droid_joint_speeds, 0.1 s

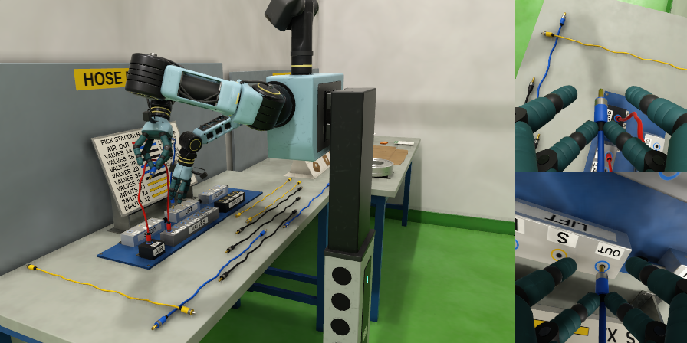R joints 79 17 -105 75 71 -57 -44, 564 -35 102, 27 10 -96, -34 94 0, 41, tips 19 -29 131, 19 29 131, -19 10 131, -19 -9 131. L joints 115 44 -113 111 98 -108 -103, 412 262 313, -12 48 -87, 97 25 0, 40, tips 19 28 131, 19 -28 131, -19 -10 131, -19 10 131. Torso joints 839. Base. Camera -355 1143 574, 43 -87 -25, -90 -43 -2

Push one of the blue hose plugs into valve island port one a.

[-0.02, -0.04, 0.01, -0.07, 0.01, 0.01, -0.03, 0.63, 0.000, 0.000, 0.000, 0.000, 0.000, 0.000, 0.000, 0.000, 0.000, 0.000, 0.000, 0.000, 0.00, 0.00, 0.00, 0.00, 0.00, 0.00, 0.00, 0.64, 0.000, 0.000, 0.000, 0.000, 0.000, 0.000, 0.000, 0.000, 0.000, 0.000, 0.000, 0.000, 0.000, 0.000, 0.000, 0.00]
